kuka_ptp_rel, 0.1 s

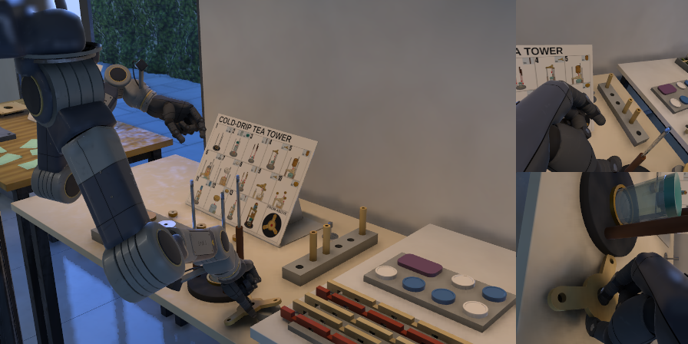R joints 65 41 -128 88 16 -28 -21, 411 -103 29, 45 -22 -87, 20 97 -14, 6, tips 15 31 124, 16 60 125, 7 44 65, -9 41 58, -21 41 52. L joints -53 -3 99 123 60 -96 10, 382 241 323, 20 -74 -64, -97 -26 0, 26, tips 15 -19 124, 15 -75 125, 6 -43 74, -10 -40 66, -22 -39 59. Torso joints 662. Base. Camera 52 -1211 772, 31 89 -35, 94 -33 -2

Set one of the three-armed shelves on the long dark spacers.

R: PTP_REL {A1 0.10, A2 0.57, A3 0.10, A4 1.16, A5 0.32, A6 -0.79, A7 0.10}
R: GRIP(0.0)
L: GRIP(25.1)
